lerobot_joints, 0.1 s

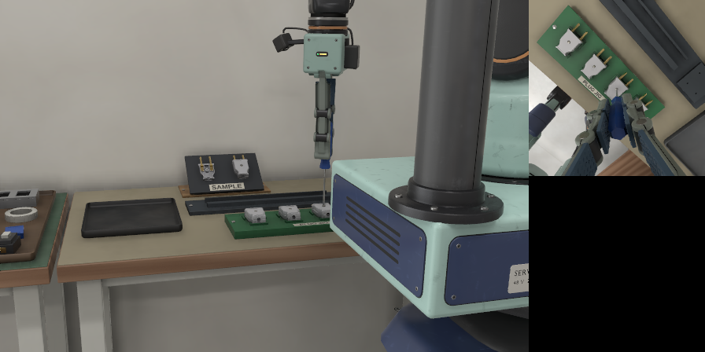R joints -41 22 -37 123 20 41 -70, 421 54 987, 1 0 -100, 87 -49 1, 16. Torso joints 409. Base. Camera -486 393 1179, 94 -24 -25, -25 -97 1
{"j1.pos": -40.6, "j2.pos": 21.7, "j3.pos": -37.4, "j4.pos": 122.7, "j5.pos": 19.7, "j6.pos": 40.8, "j7.pos": -70.4, "grip.pos": 12, "t1.pos": 408.7, "forward.pos": 0.0, "left.pos": 0.0, "turn_left.pos": 0.0}

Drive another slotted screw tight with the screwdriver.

{"j1.pos": -45.3, "j2.pos": 23.9, "j3.pos": -43.5, "j4.pos": 122.1, "j5.pos": 23.7, "j6.pos": 42.1, "j7.pos": -44.2, "grip.pos": 0, "t1.pos": 408.4, "forward.pos": 0.0, "left.pos": 0.0, "turn_left.pos": 0.0}
